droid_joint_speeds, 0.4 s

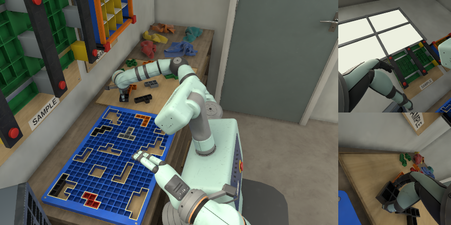R joints 111 80 -104 84 99 -95 132, 619 -470 57, 0 0 -100, 31 -95 0, 45, tips 13 11 105, 18 68 105, 4 69 105. L joints 157 133 -36 130 156 -93 80, 197 264 475, 65 -49 -58, -63 7 -77, 81, tips 13 10 103, 18 -89 104, 3 -90 105. Torso joints 121. Base. Camera 69 606 954, 20 -73 -65, -96 -27 2

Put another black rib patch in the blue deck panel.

[0.15, 0.03, 0.09, 0.56, -0.01, -0.16, 0.13, 0.62, 0.000, 0.000, 0.000, 0.000, 0.000, 0.000, 0.000, 0.000, 0.000, 0.00, 0.00, 0.00, 0.00, 0.00, 0.00, 0.00, 0.00, 0.000, 0.000, 0.000, 0.000, 0.000, 0.000, 0.000, 0.000, 0.000, -0.001, 0.000, 0.000, 0.000]
